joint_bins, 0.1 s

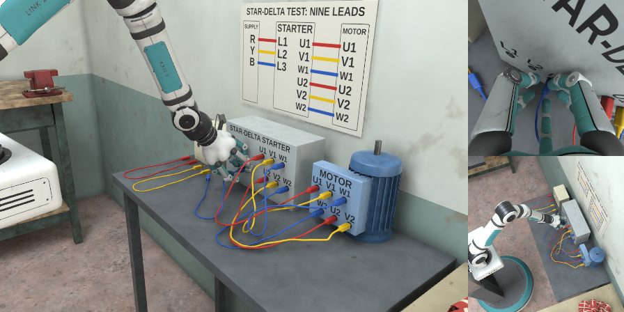R joints -6 47 107 43 -19 81, 719 18 67, 65 -15 -75, -44 -88 -20, 42, tips 0 -29 146, 17 -6 142, 17 23 146, -17 24 146, -28 -10 146. Torso joints 718. Base. Camera -56 -674 493, 69 63 -35, 68 -74 0

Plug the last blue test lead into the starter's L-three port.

128 127 129 127 128 129 71 128 128 128 130 128 129 128 128 128 128 128 128 128 128 128 128 128 128 128
